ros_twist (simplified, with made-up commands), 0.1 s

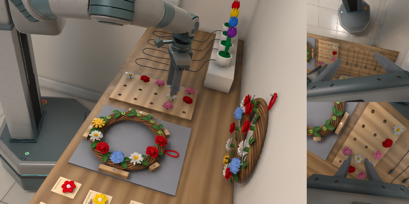R 565 -341 66, -1 -1 -100, -10 99 -1, 50. L 442 -10 313, 0 0 -100, 0 100 0, 128. Camera 346 -1194 728, 14 75 -65, 99 -8 12

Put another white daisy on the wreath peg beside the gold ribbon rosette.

right_twist: {linear: {x: 0.004, y: -0.002, z: -0.001}, angular: {x: 0.00, y: 0.00, z: 0.00}}
right_gripper: {position: 0.050}
left_twist: {linear: {x: 0.000, y: 0.000, z: 0.000}, angular: {x: 0.00, y: 0.00, z: 0.00}}
left_gripper: {position: 0.128}
